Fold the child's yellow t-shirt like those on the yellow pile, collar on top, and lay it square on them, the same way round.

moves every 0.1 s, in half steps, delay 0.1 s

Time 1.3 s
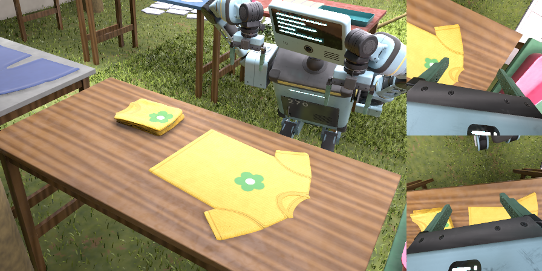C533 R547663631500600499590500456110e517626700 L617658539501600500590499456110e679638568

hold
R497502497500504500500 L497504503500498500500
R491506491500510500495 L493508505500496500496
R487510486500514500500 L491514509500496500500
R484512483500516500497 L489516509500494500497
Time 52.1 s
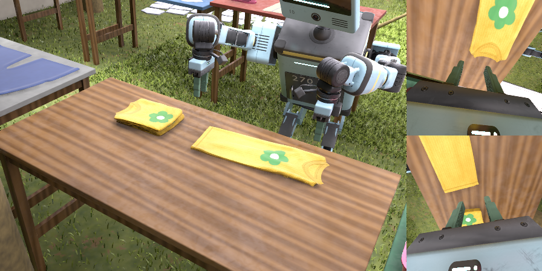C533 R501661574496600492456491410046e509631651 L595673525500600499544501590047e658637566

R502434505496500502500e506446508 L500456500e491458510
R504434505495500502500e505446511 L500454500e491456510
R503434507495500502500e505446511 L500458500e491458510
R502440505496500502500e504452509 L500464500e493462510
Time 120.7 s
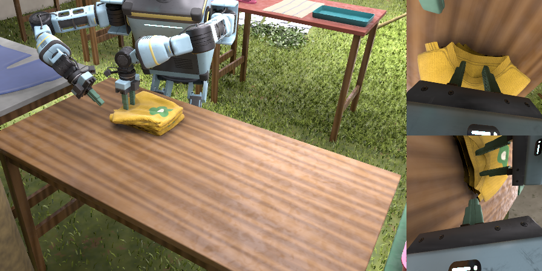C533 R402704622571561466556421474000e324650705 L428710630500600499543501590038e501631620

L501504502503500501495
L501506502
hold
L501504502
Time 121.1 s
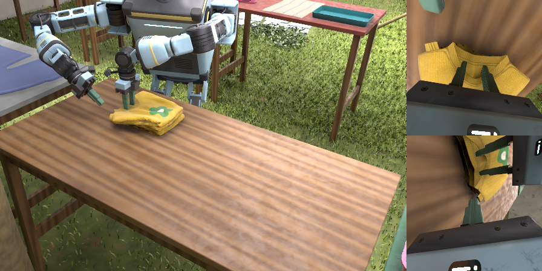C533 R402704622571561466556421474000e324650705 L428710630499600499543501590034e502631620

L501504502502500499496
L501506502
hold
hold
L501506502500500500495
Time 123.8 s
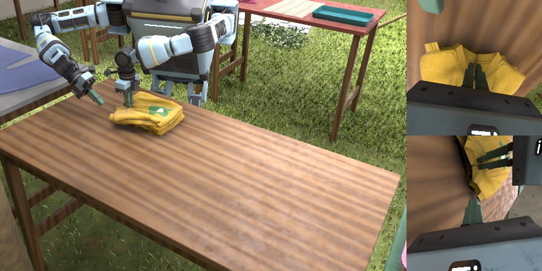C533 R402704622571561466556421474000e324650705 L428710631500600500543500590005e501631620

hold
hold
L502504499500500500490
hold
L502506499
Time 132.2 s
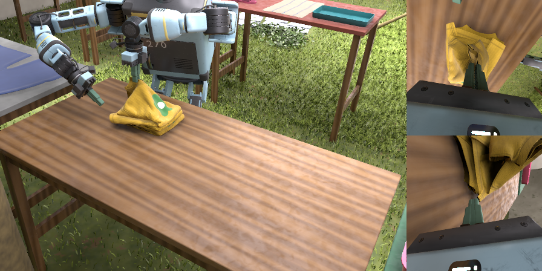C533 R402704622571561466556421474000e324650705 L438679627500600500543501590004e515614621

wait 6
R503500501
R508500503
R513500505
R516500506502500499500
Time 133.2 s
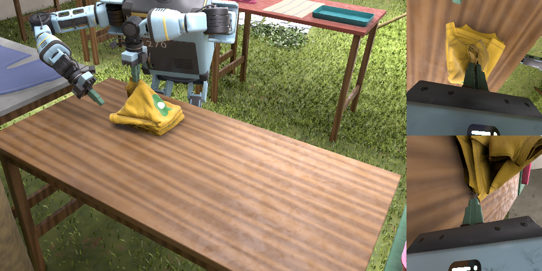C533 R403704622571561466556421474000e324650704 L438679627500600500543500590004e514614621

R518500505
R520500506
R522500506
R524500505
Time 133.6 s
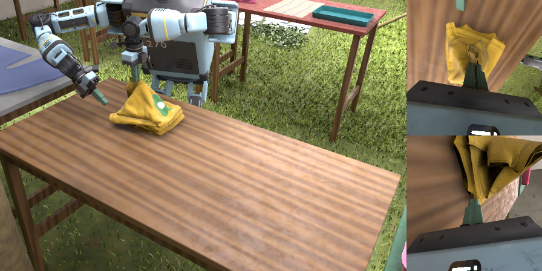C533 R407704624571561466555421473000e325650703 L438679627500600500543500590004e514614621

R526500504
R528500503
R529500500
R528500499
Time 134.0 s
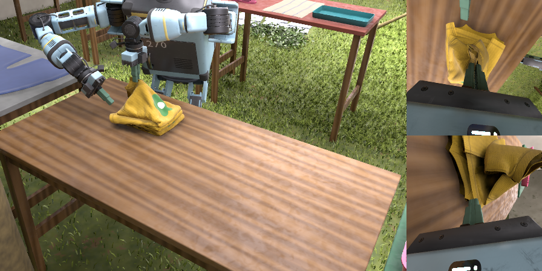C533 R412704624571561466555421473000e326650700 L438679627500600500543500590004e514614621

R530502498
R530504498
R531502495e511494471
R527502492
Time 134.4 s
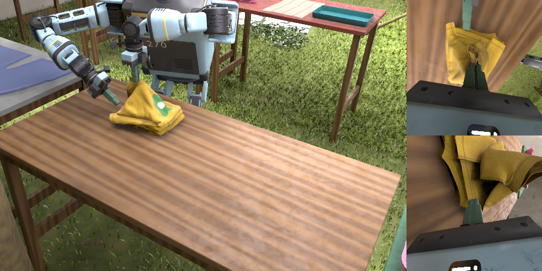C533 R419705624571561466555421473000e328650694 L438679627500600500543500590004e514614621

R525502491
R522504490
R518502487
R514502487
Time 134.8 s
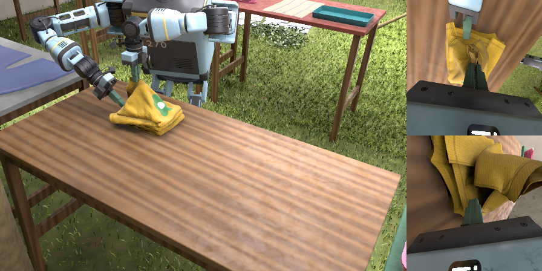C533 R424705622571561466555421473000e330650689 L438679627500600500543500590004e514614621

R511502486
R509502485
R508500488
R505500491
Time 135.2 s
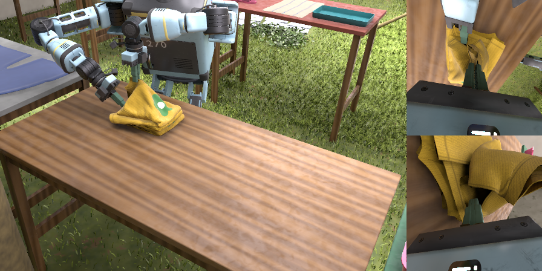C533 R427705619571561466555421473000e332651686 L438679627500600500543500590004e514614621

R502500495
hold
hold
R500502500
R500506500
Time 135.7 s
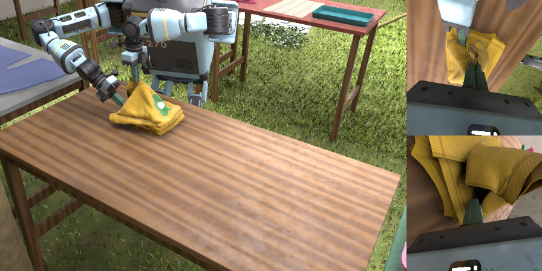C533 R427705618571561466555421473000e332651685 L438679627500600500543500590004e514614621

R500510500
R500512500
R500512500
R500508500
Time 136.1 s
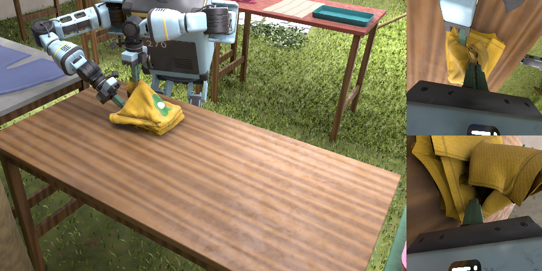C533 R427708618571561466555421473000e332652685 L438679627500600500543500590004e514614621

hold
R500502500
hold
R500504500
hold
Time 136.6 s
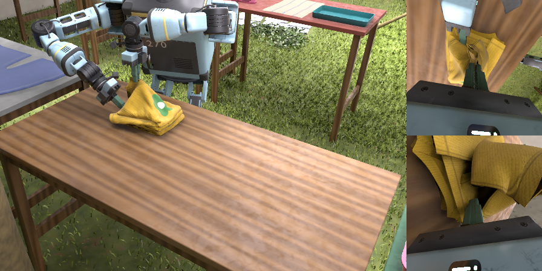C533 R427708618571561466555421473000e332653685 L438679627500600500543500590004e514614621

hold
R501502502
R502504505
R504502509
R507502510
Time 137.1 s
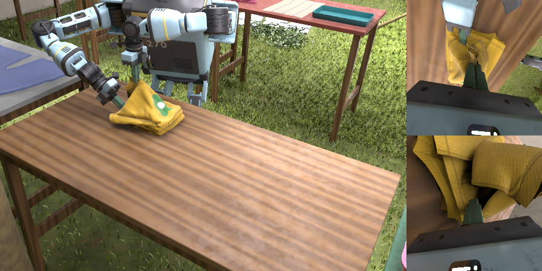C533 R427709618571561466555421473000e332653685 L438679627500600500543500590004e514614621

R507502510
R507502510
R507502510
R508502512
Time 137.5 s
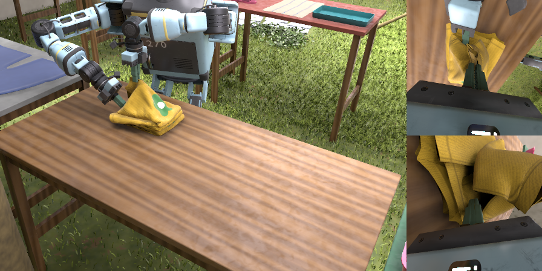C533 R429709620571561466555421473000e332653686 L438679627500600500543500590004e514614621

R508502512
R508502512
R508502512
R508502512
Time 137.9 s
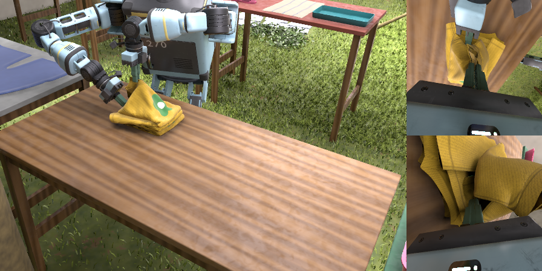C533 R430709622571561466555421473000e332653686 L438679627500600500543500590004e514614621

R506502513
R505502511
R507502510
R508502512
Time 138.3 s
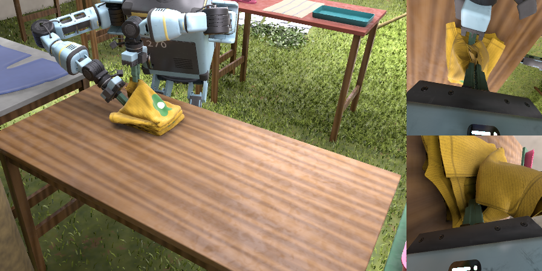C533 R431709624571561466555421474000e332653686 L438679627500600500543500590004e514614621

R508502512
hold
hold
hold
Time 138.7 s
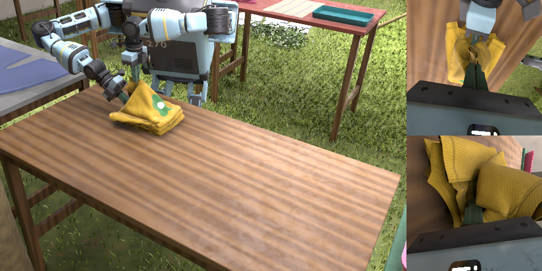C533 R432709626571561466555421473000e332654687 L438679627500600500543500590004e514614621

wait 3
R501500502
R502498504
R505500507
R506500508
R506500508
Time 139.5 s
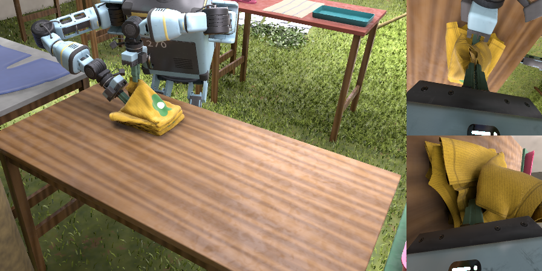C533 R433708627571561466555421473000e332654687 L438679627500600500543500590004e514614621

R506500508
R506500508
R506500508
R507500510
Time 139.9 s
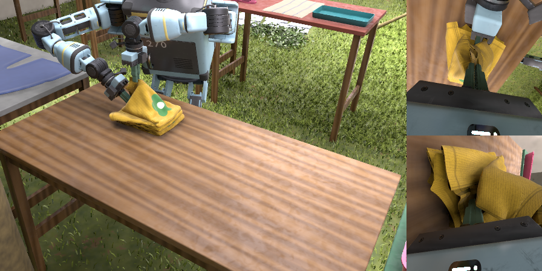C533 R434708629571561466555421473000e332655687 L438679627500600500543500590004e514614621

R507500510
R506502508
R506500508
R508500508
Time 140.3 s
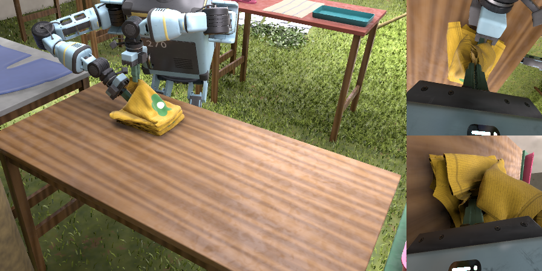C533 R435708631571561466555421473000e332656688 L438679627500600500543500590004e514614621

R508500508
hold
hold
hold
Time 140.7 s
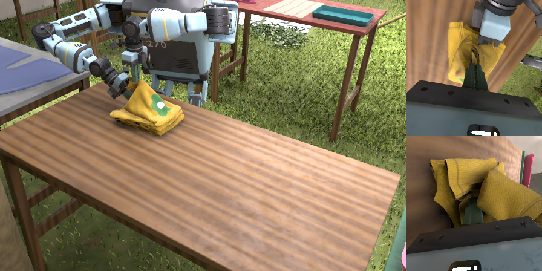C533 R436708632571561466555421473000e332656688 L438679627500600500543500590004e514614621

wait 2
R501500502
R499496503
R499494503
R496494502
R495494502
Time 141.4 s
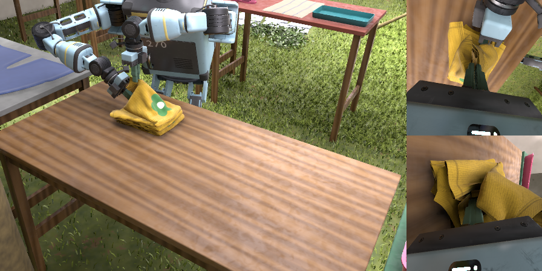C533 R436707632571561466555421473000e331656688 L438679627500600500543500590004e514614621

R495492504
R493492505
R489492505
R484494507
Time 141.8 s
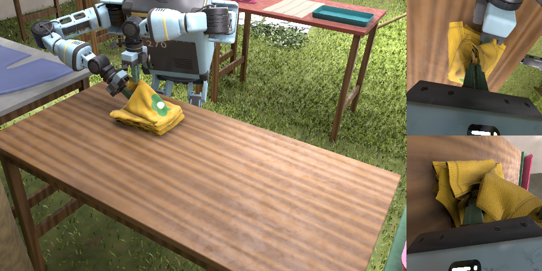C533 R434706633571561466555421473000e330654690 L438679627500600500543500590004e514614621

R476494511
R469494514
R463494516
R462494519
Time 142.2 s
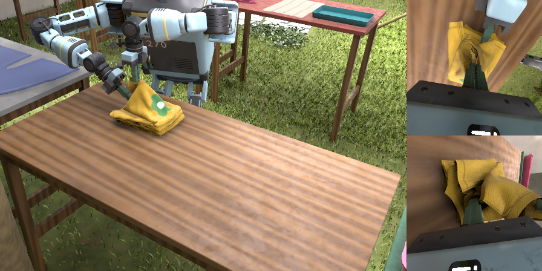C533 R428704636571561466555421473000e327651697 L438679627500600500543500590004e514614621

R462494517e483476540
R460492513e487478539
R460492509499500503500
R459494505
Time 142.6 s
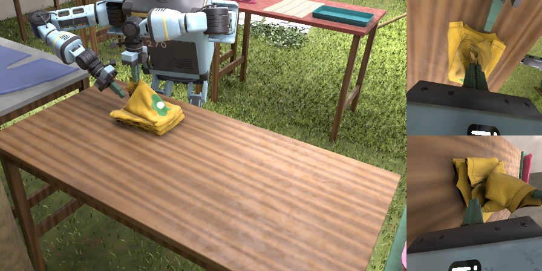C533 R419703639571562466556421473000e324648706 L438679627500600500543500590004e514614621

R457494502500500500500
R458494499
R460494498
R462494497
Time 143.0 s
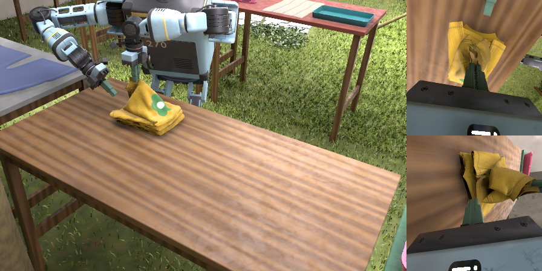C533 R410701639571562466556421473000e322646714 L438679627500600500543500590004e514614621

R464496498
R470496496
R476496495
R486498498
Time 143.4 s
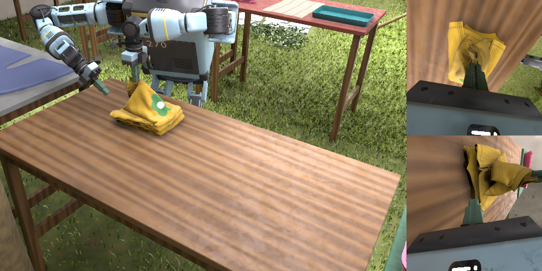C533 R403700638571562466556421473000e322646718 L438679627500600500543500590004e514614621

hold
hold
hold
R504500500497498499512
R509498500494496501515
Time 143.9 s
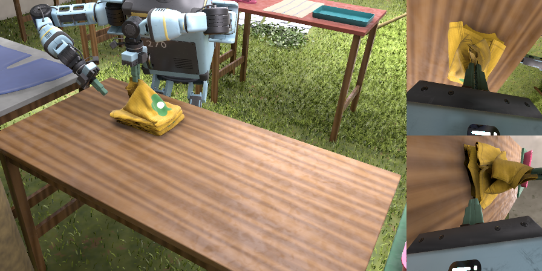C533 R403700638571562466556421474000e322646718 L438679627500600500543500590004e514614621

R513496499491494500500
R514494498488492499504
R519494498484490498500
R523494498481488497505
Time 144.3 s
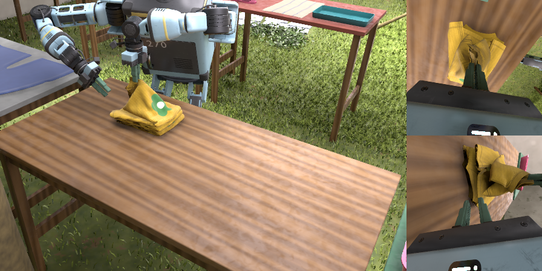C533 R405699638573559465556419483019e322646717 L438679627500600500543500590004e514614621

R525492498479486496500
R526492499479486496506
R528490499477486497500
R528490499477486497505
